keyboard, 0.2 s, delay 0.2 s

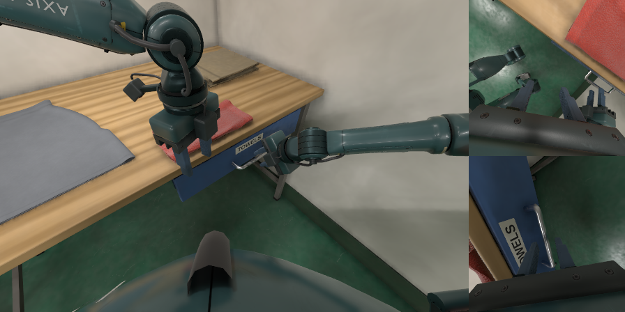R 85 442 417, -42 75 51, 48 66 -58, 32. L -73 274 254, -1 100 -1, 50 1 87, 50. Base. Head -5 46. Camera 1182, 0 72 69, 100 0 0

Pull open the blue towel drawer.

R> a5 f10 w7 x6
